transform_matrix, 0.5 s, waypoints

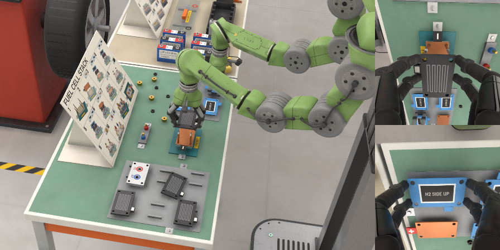R 470 -348 20, 0 0 -100, 1 100 0, 92, tips 18 -54 147, 18 54 147, -18 54 147, -18 -54 147. L 543 -5 107, 0 0 -100, 100 -1 0, 53, tips 19 35 146, 18 -35 146, -18 -34 146, -18 35 146. Base. Camera 401 1306 1296, 8 -73 -67, -99 -15 5
right matrix: -1.000 0.008 0.000 0.470 0.008 1.000 0.003 -0.348 0.000 0.003 -1.000 0.020; gripper: 0.092; thumb: 0.018 -0.054 0.147; index: 0.018 0.054 0.147; middle: -0.018 0.054 0.147; ring: -0.018 -0.054 0.147
left matrix: 0.013 1.000 0.001 0.543 1.000 -0.013 0.001 -0.005 0.001 0.001 -1.000 0.107; gripper: 0.053; thumb: 0.019 0.035 0.146; index: 0.018 -0.035 0.146; middle: -0.018 -0.034 0.146; ring: -0.018 0.035 0.146
base: 0.000 0.000 0.000

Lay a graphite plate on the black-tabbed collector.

right matrix: -1.000 0.008 0.000 0.470 0.008 1.000 0.002 -0.348 0.000 0.002 -1.000 0.020; gripper: 0.077; thumb: 0.018 -0.049 0.148; index: 0.018 0.046 0.148; middle: -0.018 0.046 0.148; ring: -0.018 -0.046 0.148
left matrix: 0.009 1.000 0.001 0.542 1.000 -0.009 0.001 0.002 0.001 0.001 -1.000 0.092; gripper: 0.038; thumb: 0.019 0.025 0.145; index: 0.018 -0.020 0.143; middle: -0.018 -0.020 0.143; ring: -0.018 0.021 0.144
